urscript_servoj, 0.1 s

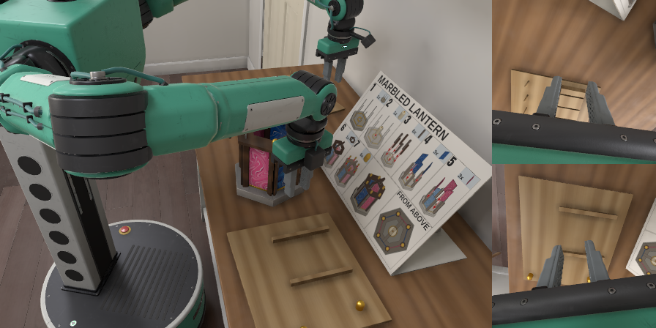R joints 114 38 -118 100 -73 75 -79, 593 -196 186, -1 0 -100, 71 70 -1, 29. L joints 109 42 -113 88 -75 81 -7, 652 274 195, -1 0 -100, -75 -66 1, 33. Torso joints 607. Base. Camera 599 -825 740, -14 77 -63, 98 18 1
servoj([1.9841, 0.6619, -2.0595, 1.7536, -1.2755, 1.3040, -1.3766]) # right
rq_move(188) # right
servoj([1.8989, 0.7347, -1.9666, 1.5383, -1.3165, 1.4218, -0.1205]) # left
rq_move(178) # left
set_torso([0.607])
set_base([0.000, 0.000, 0.0000])

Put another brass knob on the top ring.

servoj([1.9179, 0.6709, -2.0710, 1.6358, -1.3069, 1.2861, -1.4887]) # right
set_base([0.000, 0.000, -0.0005])
